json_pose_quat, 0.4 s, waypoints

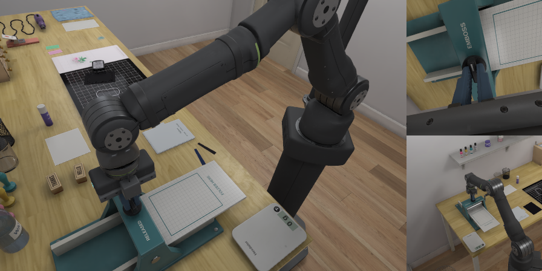R 488 -502 181, 0 0 -100, -71 71 0, 11. Camera 754 -318 671, -72 -10 -69, -19 98 6
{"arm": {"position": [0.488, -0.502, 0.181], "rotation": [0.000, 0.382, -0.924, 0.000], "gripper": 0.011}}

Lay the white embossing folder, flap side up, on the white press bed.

{"arm": {"position": [0.487, -0.501, 0.185], "rotation": [0.000, 0.378, -0.926, 0.000], "gripper": 0.028}}
